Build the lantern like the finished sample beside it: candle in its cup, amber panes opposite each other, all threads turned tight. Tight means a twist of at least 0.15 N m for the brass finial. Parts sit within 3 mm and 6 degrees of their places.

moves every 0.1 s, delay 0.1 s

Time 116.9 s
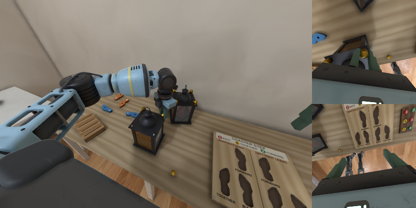C540 R595548282500600501592501461110e612487207 L510602347500600500544500410023e435549327 E523540

hold
hold
hold
L500500500500498500500e499496500
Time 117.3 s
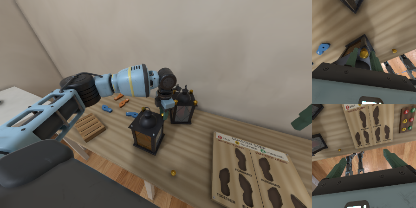C540 R595548282500600501592501461110e612487207 L510602347500600500538500407035e436549327 E523540

L500500500501480500500e499496500
L500499500501458500500
L500500499500445500500
L500501500500442500500e500501500
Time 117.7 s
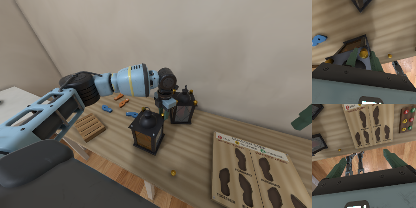C540 R595549282500600501592501461110e612487208 L510602347500600500579500438035e435549327 E523540

L500500501500442500500
L500500500501442500500
L500500500501442501500e500500500
L500500500500442500500
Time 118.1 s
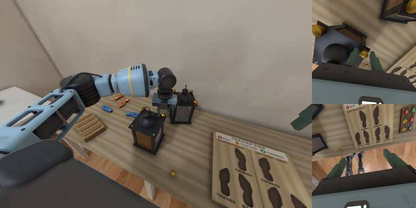C540 R595549282500600500592501461110e613487207 L510602347500600500598500519035e435549327 E523540

L500500500500442500500
L500500500500441500500e500499500
L500500500500442501500
L500500500501443501500
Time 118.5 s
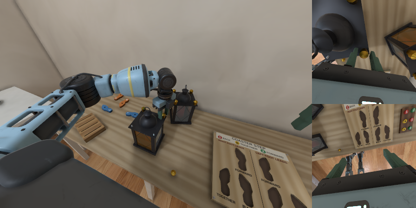C540 R595548282500600501592501461110e612487207 L510602347500600500558500582035e435549327 E523540

L500500500501461500500
L500500500500484500464
hold
hold
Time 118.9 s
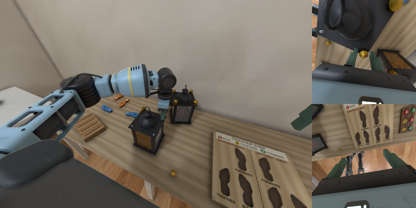C540 R595548282500600501592501461110e613487207 L510602347500600500516500599024e436550327 E523540

hold
hold
hold
L500500500500524500500
L500500500500548500500e499497500
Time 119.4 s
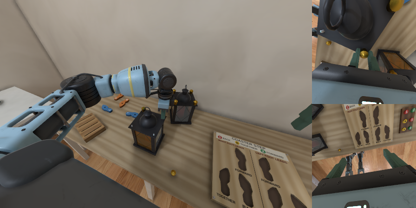C540 R595548282500600501592501461110e612487207 L510602347500600500539500592023e436550327 E523540

L500500500499557499500
L500500500499558499500
L500500500499558500500e500498500
L500500500500558500500
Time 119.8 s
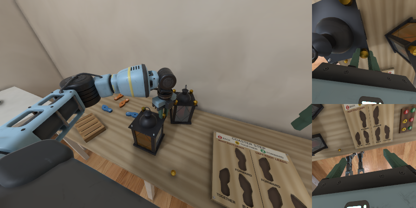C540 R595548282500600501592501461110e612487207 L510602347500600500595500531023e435549327 E523540

L500500500499558500500
L500500500499559500500e501498500
L500500500499559500500
L500500500500559500500
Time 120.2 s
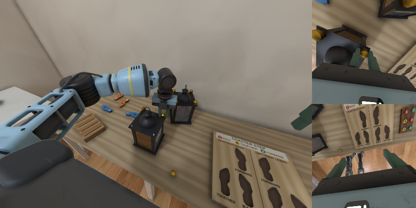C540 R595549282500600501592501461110e612487207 L510602347500600500586500449024e435549327 E523540

L500500500500559500500
L500500500499556500500e499497500
L500500500499535500500
L500500500500514500500
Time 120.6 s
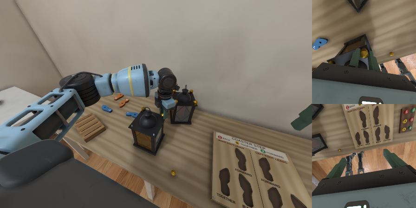C540 R595548282500600500592501461110e612487207 L510602347500600500539500408024e435548327 E523540

L500500500
hold
hold
L500500500500501500514
hold
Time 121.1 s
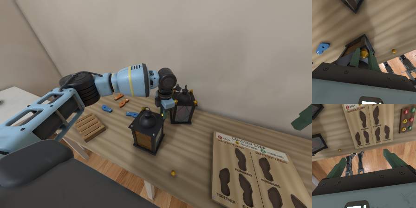C540 R595548282500600501592501461110e612487207 L510602347500600500538500408033e436548327 E523540

hold
hold
L500493500
L500481500
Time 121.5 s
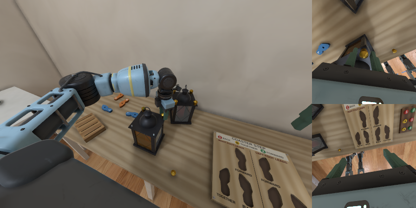C540 R595548282500600501592501461110e612487207 L510601347500600500538500407037e436548327 E523540

L501467500
L501456500
L500457500
L500467500
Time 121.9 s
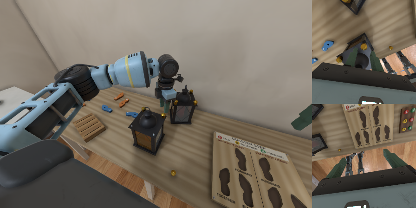C540 R595548282500600501592501461110e612487207 L510583347500600500538500407037e436541327 E523540

L500480500e501487499
hold
hold
hold
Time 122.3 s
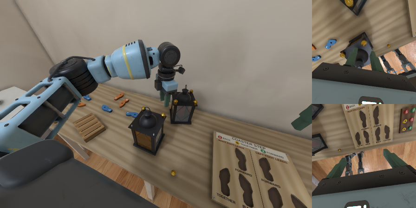C540 R595548282500600501592501461110e612487207 L510579346500600500538500407037e437537327 E523540

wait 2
B500503500
B500507500
B500511500
L499500501 B500514501
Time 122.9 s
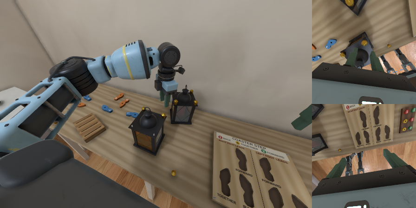C540 R595548282500600501592501461110e612487207 L510579346499600500538500407037e436537327 E523540

B499518501
B499521500
B500524500
B500526501
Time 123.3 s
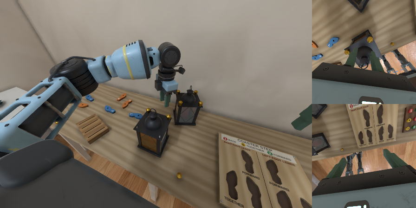C540 R595548282500600501592501461110e611487208 L510579347499600500538500407037e435537328 E523540

B499529501
B499531500
B499533500
B500535501
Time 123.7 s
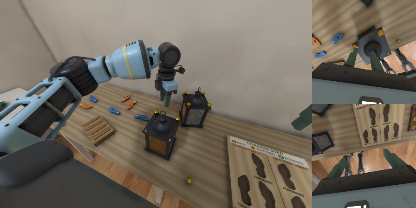C540 R595548282500600501592501461110e612487207 L510579347499600500538500407037e437537327 E523540

B500537501
B499538501
B499539501
B499539501
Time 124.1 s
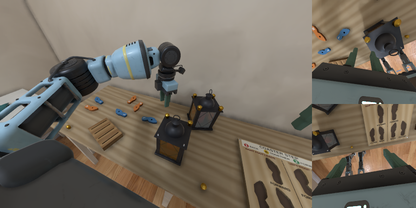C540 R595548282500600501592501461110e612487207 L510579347500600500538500407037e437537327 E523540

B499539501
B499539501
L500500500 B500539500
B500538500
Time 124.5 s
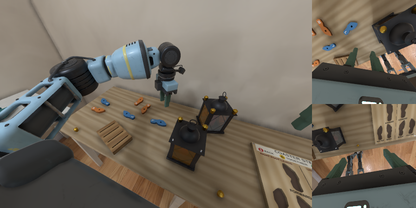C540 R595548282500600501592501461110e612487207 L510579347500600500538500407037e437537327 E523540

B499536501
B499534501
B499533501
B499531501
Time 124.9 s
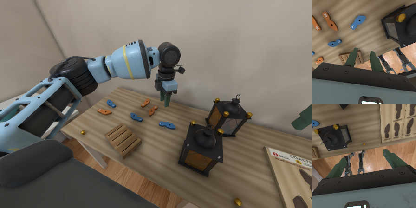C540 R595548282500600501592501461110e612487207 L510579347500600500538500407037e437537327 E523540

B500529501
B500526500
B500523500
B499520500
